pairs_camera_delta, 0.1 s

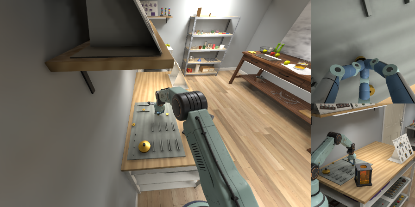R 25 83 928, -6 55 83, 71 -56 43, 0, tips 0 -4 146, 7 4 147, -4 6 146. Base. Head -5 41. Camera 712, 0 -75 -66

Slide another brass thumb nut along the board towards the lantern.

position x=+3 y=+9 z=-7 rotation rx=-0.3 ry=+0.1 rz=+0.0 grip=+36 thumb thumb_x=+0 thumb_y=+26 thumb_z=-18 index index_x=-33 index_y=-20 index_z=-30 middle middle_x=+30 middle_y=-21 middle_z=-29 | base forward=+0 left=+0 turn_left=+0.0
